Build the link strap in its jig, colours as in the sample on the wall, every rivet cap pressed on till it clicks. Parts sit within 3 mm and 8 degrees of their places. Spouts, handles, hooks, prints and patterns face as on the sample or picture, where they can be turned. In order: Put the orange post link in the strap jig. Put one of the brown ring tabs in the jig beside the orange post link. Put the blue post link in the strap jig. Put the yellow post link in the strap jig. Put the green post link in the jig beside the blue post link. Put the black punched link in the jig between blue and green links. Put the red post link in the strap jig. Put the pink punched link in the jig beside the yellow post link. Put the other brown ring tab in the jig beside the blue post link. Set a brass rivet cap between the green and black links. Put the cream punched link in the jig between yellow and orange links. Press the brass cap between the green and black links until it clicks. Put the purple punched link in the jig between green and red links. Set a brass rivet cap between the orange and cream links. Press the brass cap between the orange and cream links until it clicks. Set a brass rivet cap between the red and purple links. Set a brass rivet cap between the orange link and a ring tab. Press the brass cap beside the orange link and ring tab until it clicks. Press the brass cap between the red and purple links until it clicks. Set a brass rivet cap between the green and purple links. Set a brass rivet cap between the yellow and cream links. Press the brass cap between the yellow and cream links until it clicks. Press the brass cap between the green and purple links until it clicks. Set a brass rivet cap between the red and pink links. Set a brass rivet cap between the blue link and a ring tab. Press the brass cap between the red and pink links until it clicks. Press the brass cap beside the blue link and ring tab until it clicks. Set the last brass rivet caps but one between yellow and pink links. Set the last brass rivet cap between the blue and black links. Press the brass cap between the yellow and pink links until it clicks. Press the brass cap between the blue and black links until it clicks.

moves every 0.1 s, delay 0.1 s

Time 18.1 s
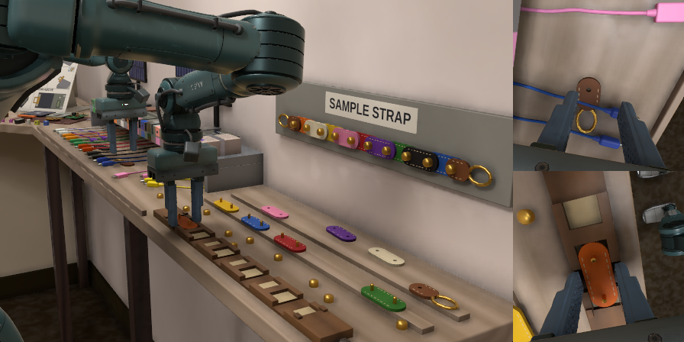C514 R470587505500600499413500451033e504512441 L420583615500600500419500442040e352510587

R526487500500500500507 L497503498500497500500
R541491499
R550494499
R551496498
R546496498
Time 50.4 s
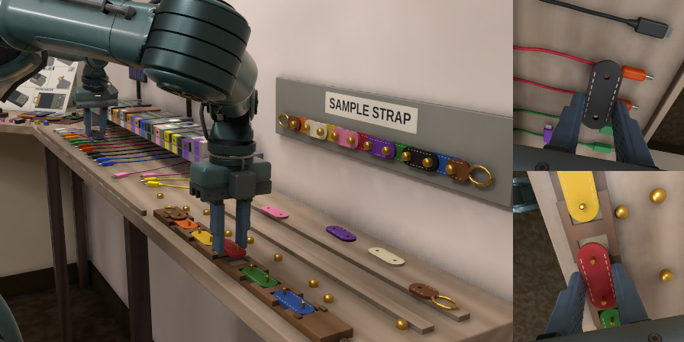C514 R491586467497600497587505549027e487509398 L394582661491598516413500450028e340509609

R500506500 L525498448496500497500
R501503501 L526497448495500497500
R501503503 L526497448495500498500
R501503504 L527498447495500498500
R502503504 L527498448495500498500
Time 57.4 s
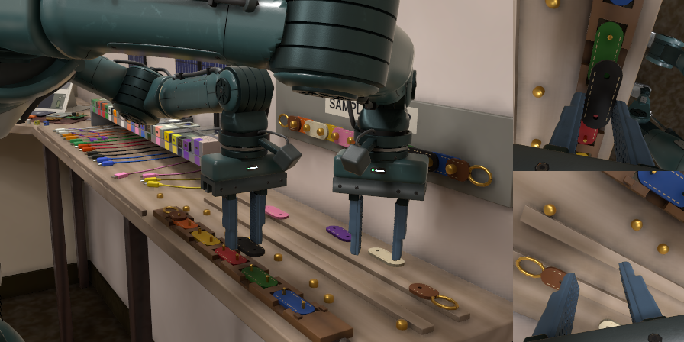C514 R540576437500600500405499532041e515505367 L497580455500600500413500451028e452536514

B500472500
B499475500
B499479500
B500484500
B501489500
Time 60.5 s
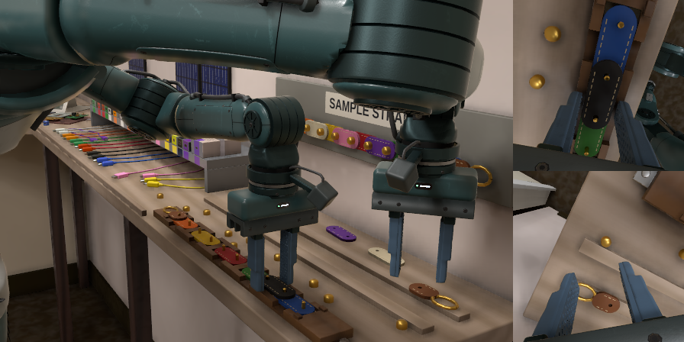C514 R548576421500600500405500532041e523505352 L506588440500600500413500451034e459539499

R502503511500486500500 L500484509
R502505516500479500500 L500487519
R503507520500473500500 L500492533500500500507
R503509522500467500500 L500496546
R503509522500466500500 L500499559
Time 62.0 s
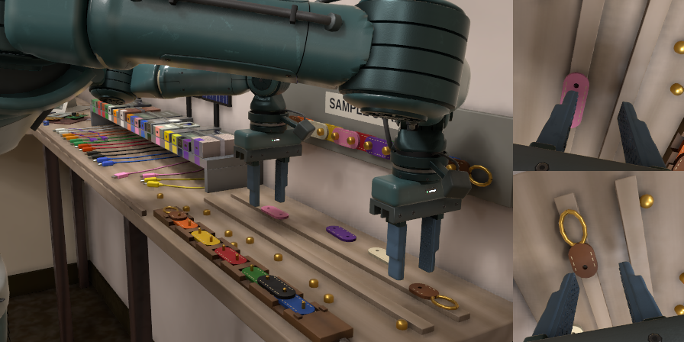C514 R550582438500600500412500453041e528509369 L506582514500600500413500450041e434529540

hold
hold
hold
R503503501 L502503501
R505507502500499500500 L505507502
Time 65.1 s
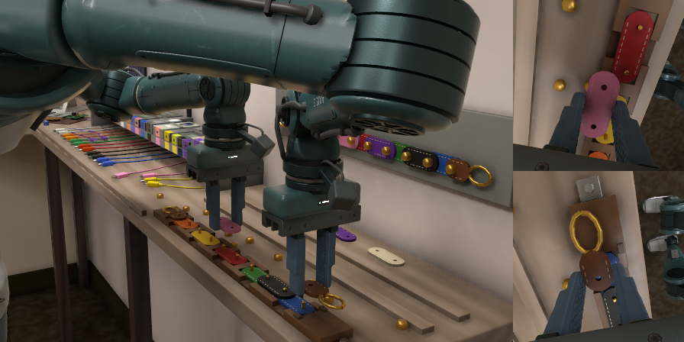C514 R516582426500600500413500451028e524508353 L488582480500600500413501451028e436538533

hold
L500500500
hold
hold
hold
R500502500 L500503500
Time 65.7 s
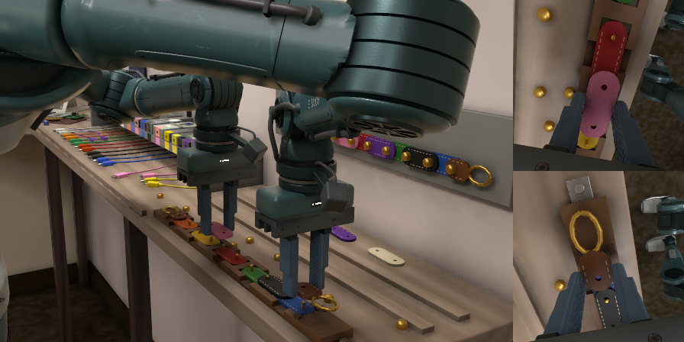C514 R515582425500600500413500451028e523509353 L486582476500600500413500451028e437539532

R500505500 L500506501
R500508500 L500508501
R500508500 L500508501
R500507500 L500507500
R500505500 L500505500
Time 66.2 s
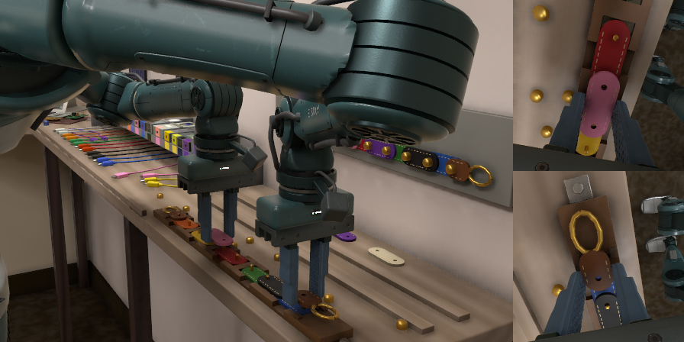C514 R515585425500600500413500451028e523510353 L486586476500600500413500451028e436540532

R499506500 L500505500
R499506500 L500506500
R500505500 L499505500
R501503500 L499503500
hold
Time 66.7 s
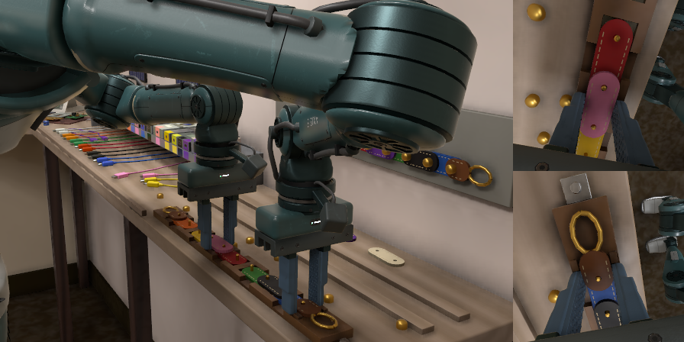C514 R515588425500600500413500451028e523511354 L486588476500600500413500451028e435541532

hold
R500501500499501500506 L500501500500500500506
hold
hold
hold
R501500501 L501499500
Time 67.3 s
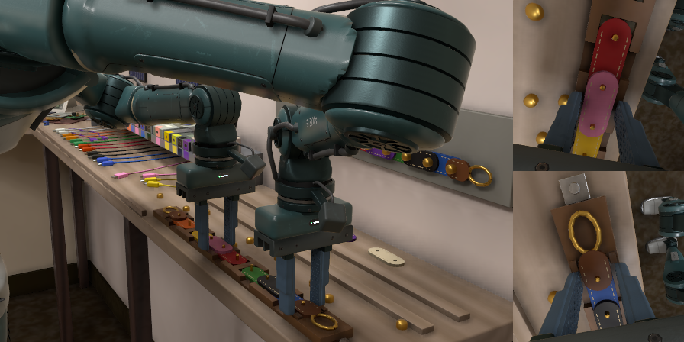C514 R515588425500600499413500452034e523511354 L485588476500600500413500451034e435541532

R501493500500499500500 L502493500500499500500
R502486500500498500500 L504485500499498500500
R504484499501493500500 L509482499498493499500
R507487498500487500492e500490495 L517484497497488498540
R513492497500479500500e500490496 L528489495495480496540
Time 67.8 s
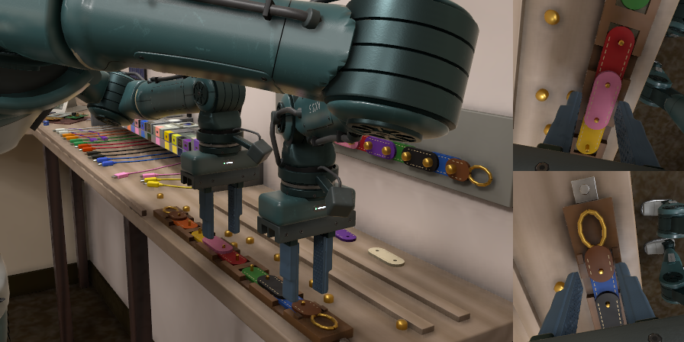C514 R516583425500600500416500446034e523509353 L488583476501600498417500445034e436539532

R517496496500473500500e499493495 L537492494494474494540
R520499495500468500500e499493495 L545495494494469492537
R522499495500464500500 L550496494494466491500
R523500494500463500500 L552499494495465490500
R523500494500462500500 L553499495496465489500
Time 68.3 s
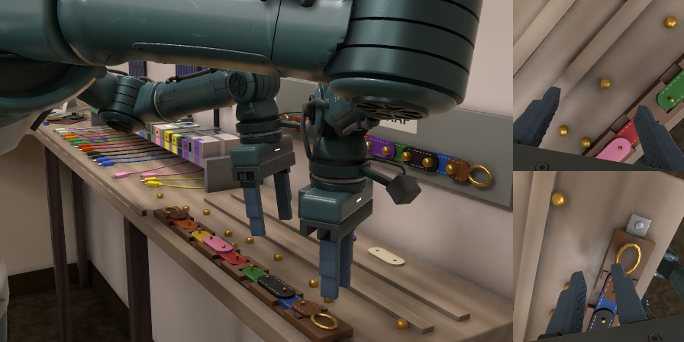C514 R525581423500600500456500410026e523505351 L510579473516598492455500411079e443541525

R522500494500462500500 L552500496498465488500
R522500494500463500500 L552500497499464487500
R522501495500464500500 L550502497501465488500
R521501495500465500500 L547504498502467489500
R517502496500470500500 L539505499503472490500
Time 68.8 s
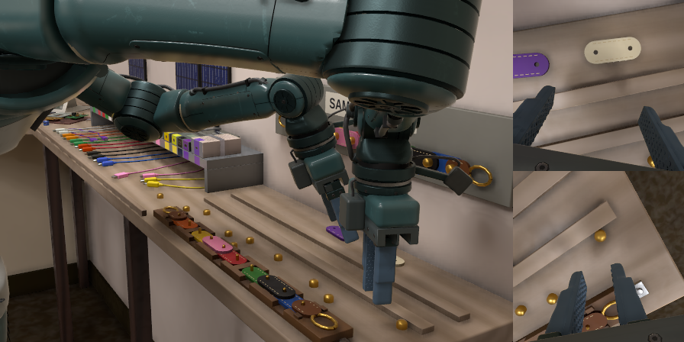C514 R537581420500600500520500402026e522504349 L536580471537593506516500401084e453542510

R513502497500477500500 L531505499503478492500
R508501498500485500500 L520503500502486494500
R504500499500492500500 L511502500502492497500
R502500499500497500500 L504501501
L502500499
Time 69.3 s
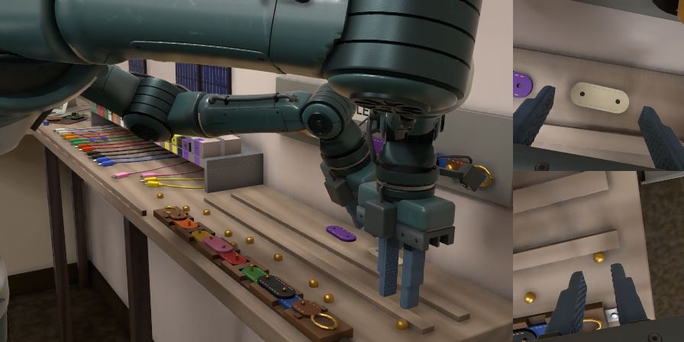C514 R542582418500600500549500413026e523504349 L548582470541589521544500410084e460539497

L500500500500500499500
L500500500
hold
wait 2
R500504500 L502504501
R500509500 L504508501
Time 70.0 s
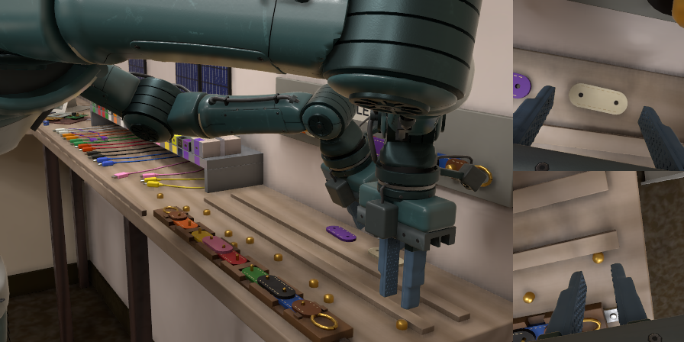C514 R542582418500600500549500413026e523504349 L548582470542588521545500410084e460539496

R500514499 L506513502499501500500
R500516499 L508515502
R500515500e501502503 L507515502
R500513500 L506513501
R500507500 L503509502
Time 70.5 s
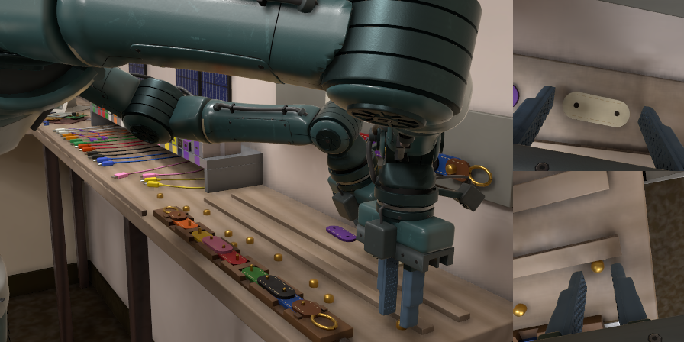C514 R542588418499600500549500413026e523506351 L551588471542588520544499410084e460539493

L502506502
R500500500 L501503501
hold
hold
hold
L501502501
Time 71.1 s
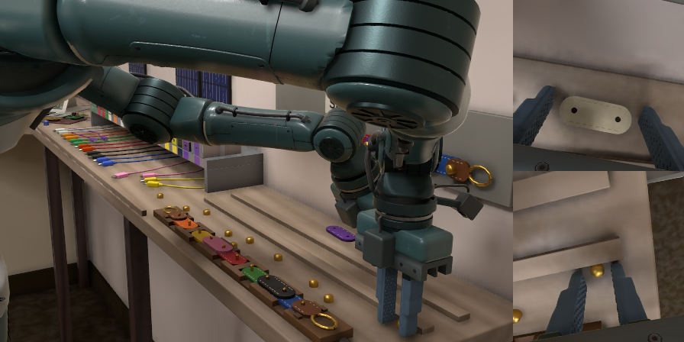C514 R542590418500600500549500413026e523507351 L552590471542588520544499410084e461539492

R501500500500500500474 L501501501500500500486
hold
hold
hold
L500501500
hold
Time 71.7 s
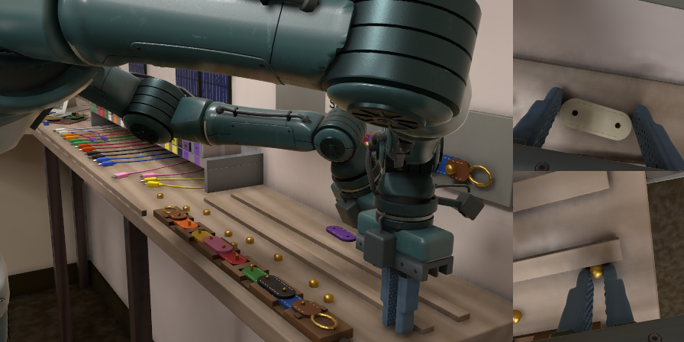C514 R542590418500600500549500413012e523507351 L552590472542588520544499410070e461539492

R500499500 L499499500
R500492500 L496493498
R500484500 L493485496
R500480500 L491480495e500497511
R500481500 L491480496
R500488500 L494487497
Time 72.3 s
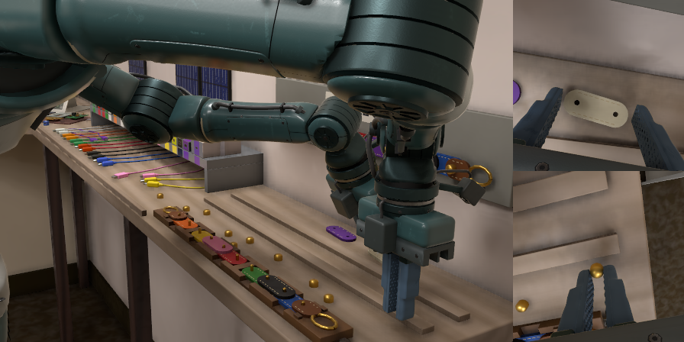C514 R542585418500600500549500413012e523505350 L550585470543588520544499410070e460539495

hold
hold
hold
L502504500500502500514
L503508501500504501500
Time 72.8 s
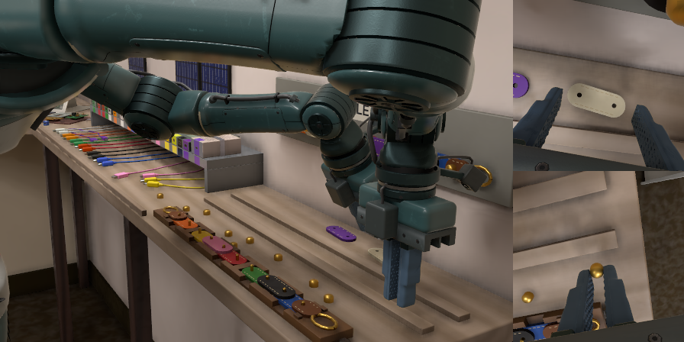C514 R542582418500600500549500413012e522504349 L548582470542588520544499410071e460538497

L505513502500505501500
L506515502500505500500
L506515502500504500500
L505513502
L503509501
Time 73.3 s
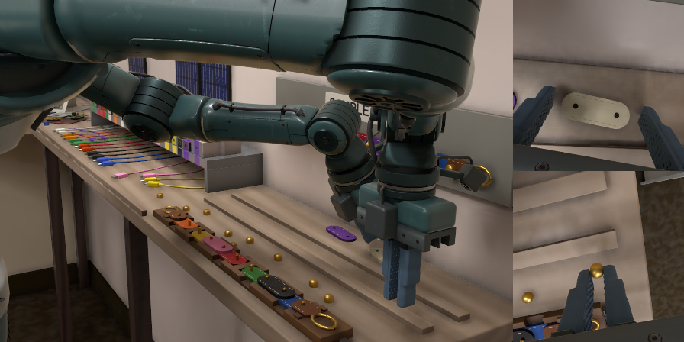C514 R542582418500600500549500413012e522504349 L551589471543589517537500407084e460539495

L501504500
L501501500
hold
hold
L500501500
L499501500500500500486
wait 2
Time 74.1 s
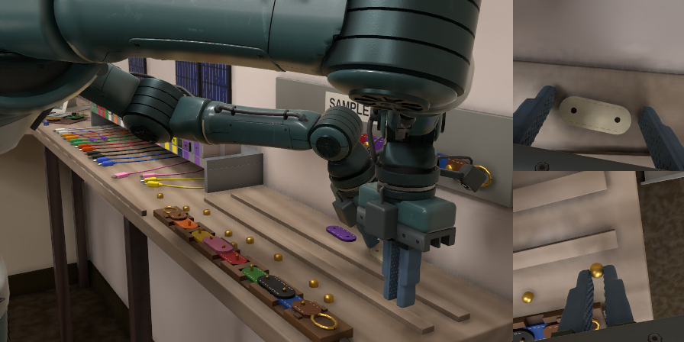C514 R542582418500600500549500413012e522504349 L552590471543589517536500407079e460539495

hold
hold
hold
L496493499
L492485497
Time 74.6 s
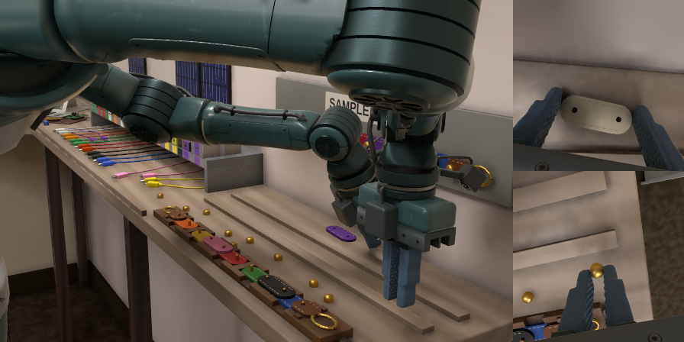C514 R542582418500600500549500413012e522504349 L552590471543589517536500407071e460539495

L491479496
L491480497
L494487497
hold
hold
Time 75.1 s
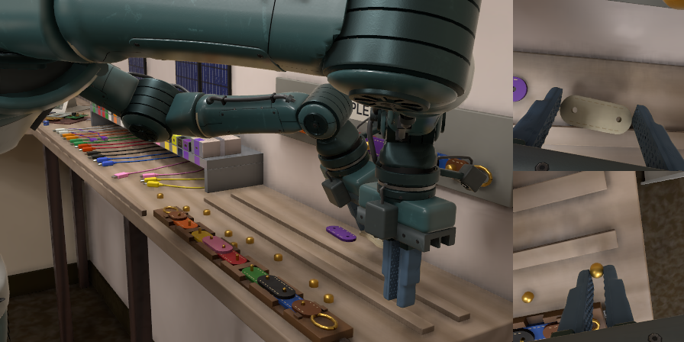C514 R542582418500600500549500413012e522504349 L547582469543589517536500407070e459539498

hold
R492500505 L491500503
R483500511 L481499507501499500500
R470500519 L467500513501497500500
R461499525 L457499517500497500500e474516533
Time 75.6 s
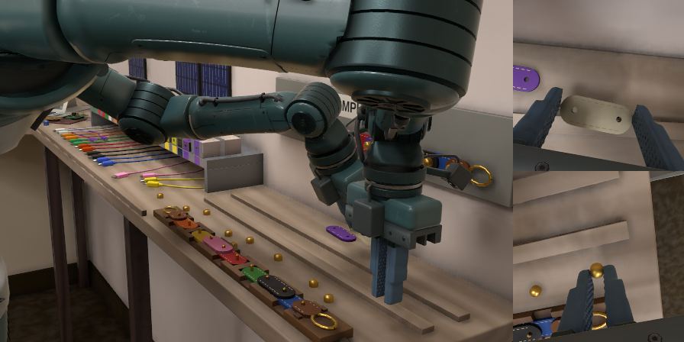C514 R537582421500600500549500413012e523504350 L542581471543588518537500407070e457541501

R453499530 L444500522500497500500e464518540
R450499532 L435500525500497500500e456518541
R449500531 L430500526500496500500e451515539
R452500529501500501500 L429500526500496501500
R461499524e505502531 L431500526500496501500
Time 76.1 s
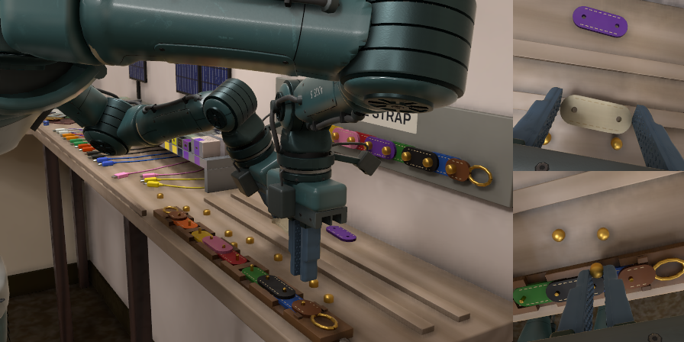C514 R513582436500600499549499413012e527506364 L511581483543588520543500410070e437550521

R472500518 L434500525500496501500
R484500510 L442499522500497501500
R493500504 L452499518500497500500
L466500513500497500500
L479500508
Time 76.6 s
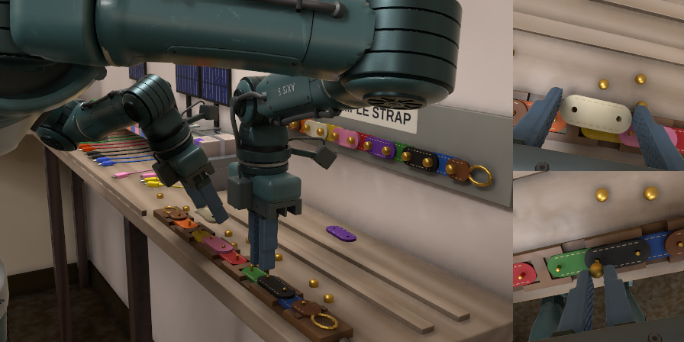C514 R502582443500600500549500413012e528507375 L481581494542588522548499412070e411551535

L490500504
hold
R500500500
hold
L500501501
L500503501
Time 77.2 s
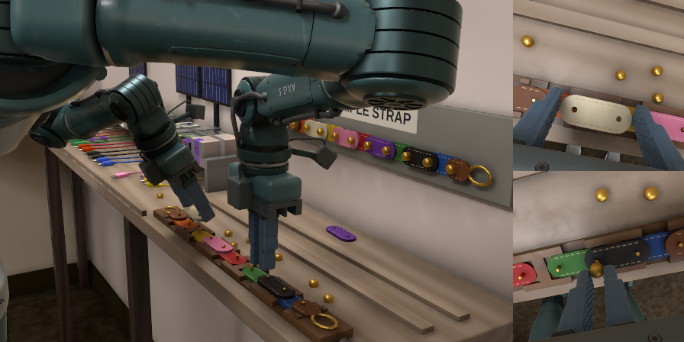C514 R503582443500600500549500413012e528508375 L477581496541588522549499413070e405550537

L500506500
R500503500 L500508500
R500506500 L499508500e496498501
R500507500 L499507500
R500507500 L500506500
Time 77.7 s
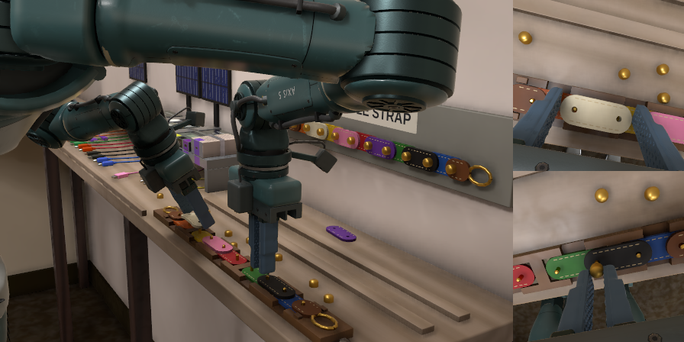C514 R503583443500600500549500413012e528508375 L477584496541588523549500413070e404550537

R501507500 L500506500
R501507500 L500506500
R500507500 L500505500
R499508500 L500503500
R499510500
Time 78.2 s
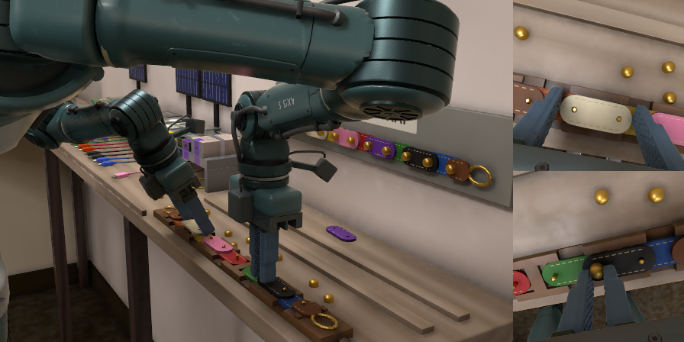C514 R503586443500600500549500413012e528510375 L477587496541588523549500413070e403551537

R500512500
R500511499
L501501500
hold
hold
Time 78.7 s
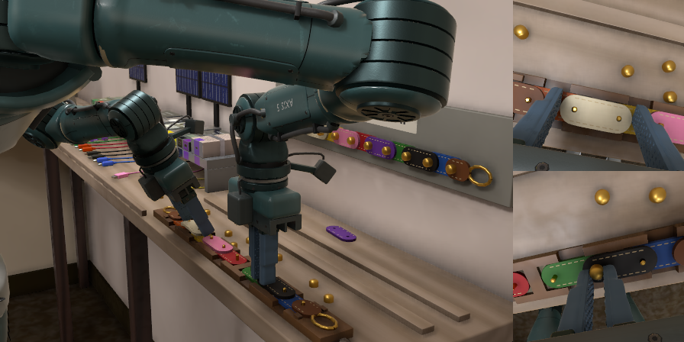C514 R503587443501600500549500413012e528510376 L477587496541588522549499413070e403551537

R500506499
R500502499500500501510 L501501500500500500505
R500501500500500500506
hold
hold
R499500500 L500499500
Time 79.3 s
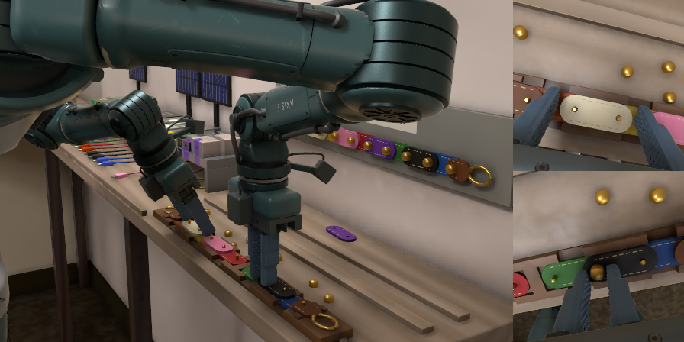C514 R503587443501600500549500413018e528510376 L477587496541588522549499413075e402551537

R499495500 L500493500
R500490499 L501486500
R504490498 L501485500
R506493496 L500489500
R508497495 L500494500
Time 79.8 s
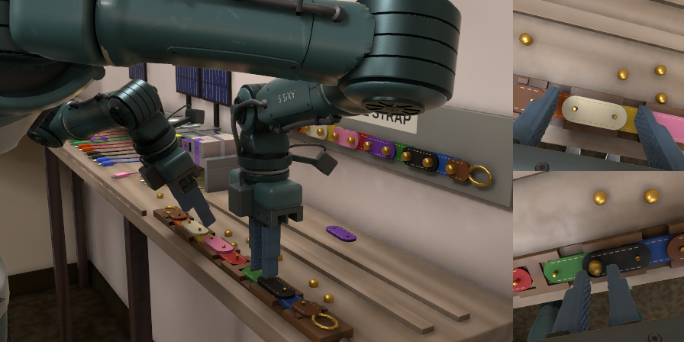C514 R503584442500600500549500413018e528509375 L477582496541588522549499413075e404550537

R508500495
R505503496
R502505498
R500508500
R500512500
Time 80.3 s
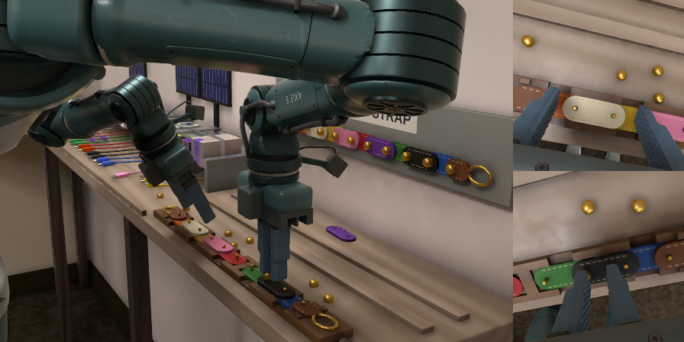C514 R506584440500600500549500413018e528508372 L477581496541588522549499413075e405550537

R500516500
R500520499499500501500
R500520499
hold
hold
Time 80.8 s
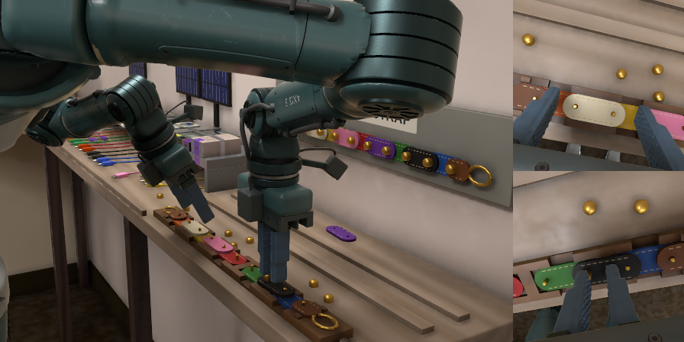C514 R506585441500600502550502413017e528509371 L477581496542588523549499413075e404550537

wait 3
L502500502
L503500502
L504501502
hold
hold
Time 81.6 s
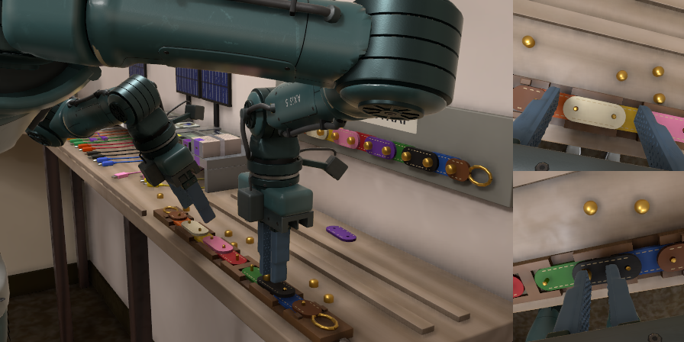C514 R506585441500600502550502413017e528509371 L477581496541588523549499413075e405550538

L501500501
hold
R500518498 L500501504499500501500
R500511499 L497501511498500503500
R500505499 L492502522497500505460
R500501499 L485502537496500508460
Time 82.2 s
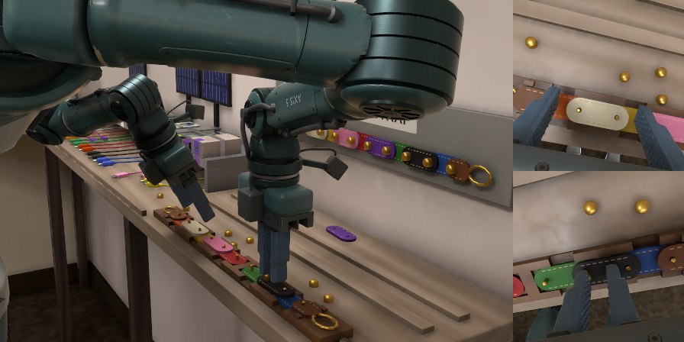C514 R506585441500600502550502413018e528509371 L476581498540589521549499413075e403549539

R501497500499500499500 L478502548494499511460e465465525
R502492504500500498500 L473501557492499513461
R506488512501501497540 L471501562492500515500
R512491524502501495540 L470502563492500515500
R519497538504502492540 L472502560492500514500
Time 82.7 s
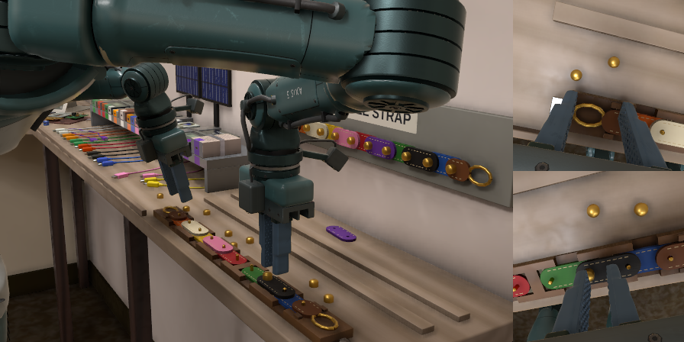C514 R508581444502600502549500413025e528507375 L464582527518598510549500413033e383528551

R525501551506503489540 L476501553493500513500
R529502560507503486540 L481501542494500510500
R532501565508503485537 L487501527496500507500
R533501566508504484500 L492501515
R531501562508504485500 L497500506
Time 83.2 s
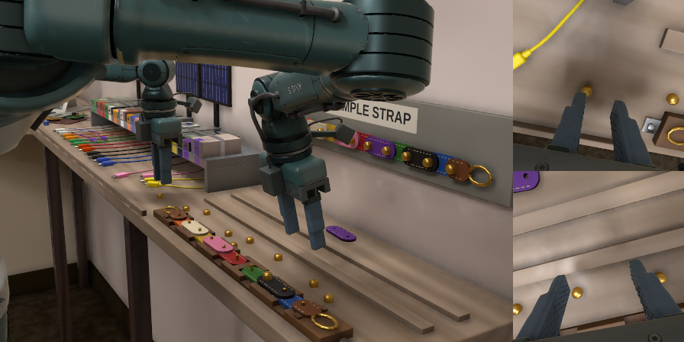C514 R522581472524596512544500410070e526509398 L454582548501600500549499413026e378521552

R527500555507503487500
R521500543505502490500
R515500529504501493500
R509501515502500496500
R504501506501500498500
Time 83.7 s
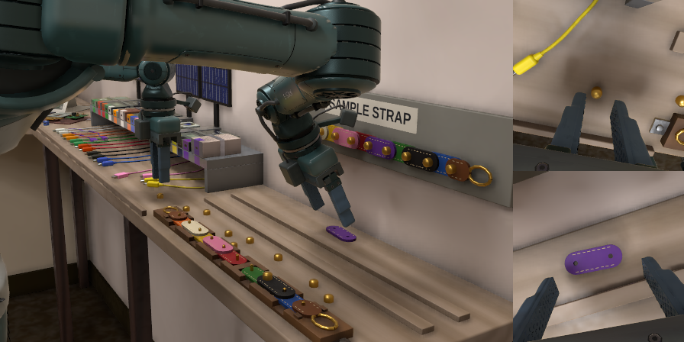C514 R533581494541589518540500408084e521511413 L453582550500600500549500413026e378521552

hold
hold
hold
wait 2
L498501499
hold
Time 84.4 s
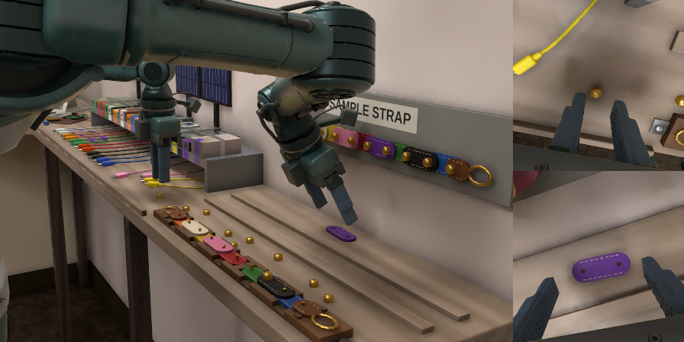C514 R534581496543588519540500408084e520511414 L453582549501600500549500413026e378521552

hold
hold
R502504500 L500504501500499501500
R504508501 L499509501
R506513502 L499513501
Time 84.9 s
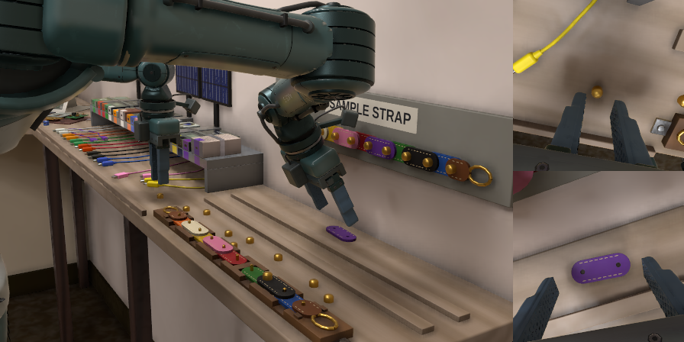C514 R534582496543588519540500408084e520511414 L453584549500600500550500413026e378521552

R507516503500500501500 L499515501
R507516503 L499516500
R506513503 L500514500
R503509502 L500508500
R502505501
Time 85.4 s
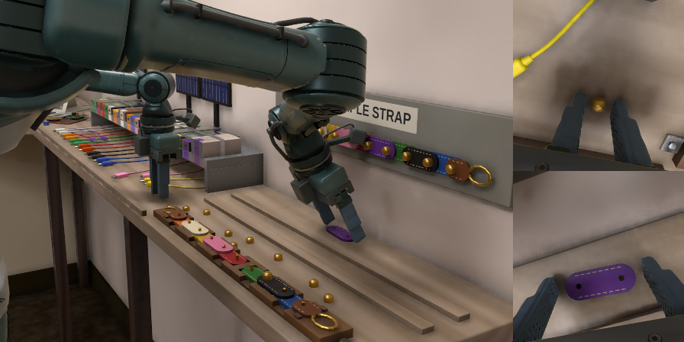C514 R537589497542589519540501408084e518516416 L453591550500600500550500413026e378524551

R501503500
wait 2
R501501500
R501501500500500500486 L500500500500500500474
R501500500
hold
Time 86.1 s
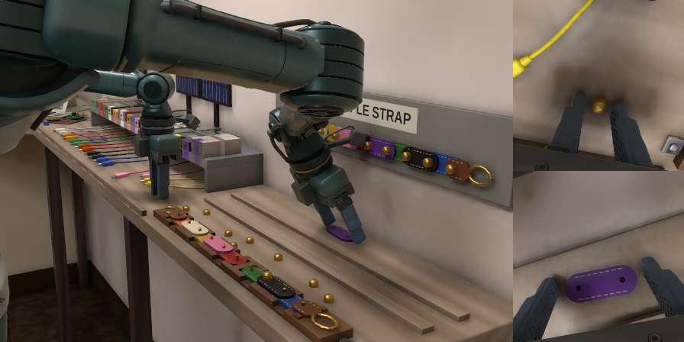C514 R538590498542589519540500408084e518516417 L452591550500600500550500413026e378524551

hold
hold
hold
R500499500 L500499500
R496493499 L500492500
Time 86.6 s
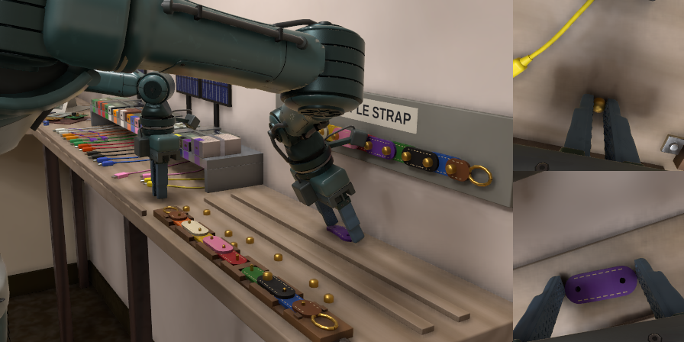C514 R538590498542589519540500408071e518516416 L452591550500600500550500413012e378524551

R493485497 L501483500
R490479496 L501479500
R491480496 L500481500
R494487498 L499489500
L500496500
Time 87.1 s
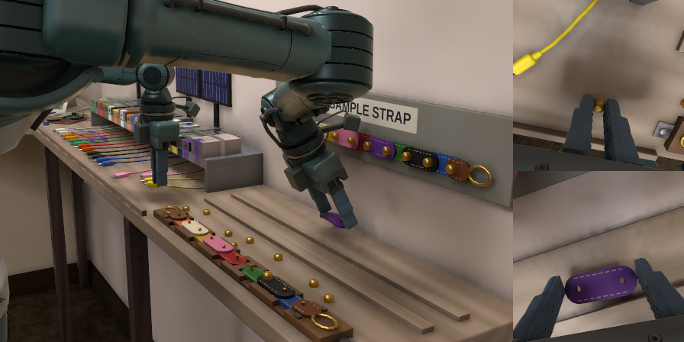C514 R534582496542589519540500408071e520512414 L453584550500600500550500413012e378521552

hold
R500501500
R499500499 L501500499
R493500494 L503500492
R487500486500499500500 L507500483
